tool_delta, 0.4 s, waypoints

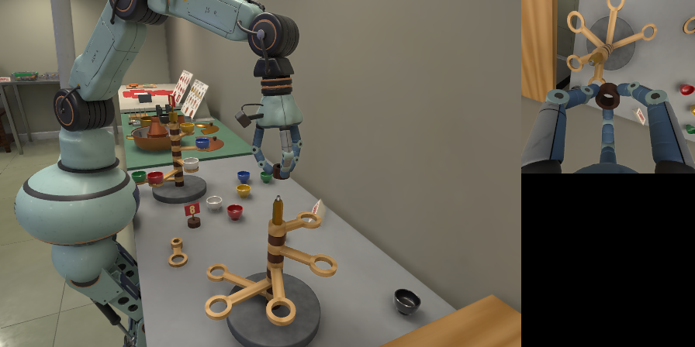R 47 244 586, 9 99 -10, -21 11 97, 30, tips 0 -22 146, 20 12 146, -20 11 146. Base. Camera 595, 1 40 92, 100 -2 0

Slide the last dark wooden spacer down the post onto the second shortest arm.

R512471492501500507486t500507497i491494496m509495496 B500500500
